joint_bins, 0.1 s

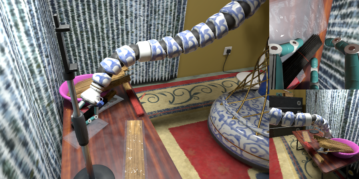R joints -15 19 10 8 36 -17 1, 1037 -80 33, 60 32 -73, 80 -31 51, 54, tips 0 -35 146, 31 17 147, -30 18 147. Torso joints 123. Camera 964 574 559, -23 -82 -52, -96 28 -1

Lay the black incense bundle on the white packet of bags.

125 125 131 133 128 125 138 101 128 128 128 128 128 128 128 128 128 128
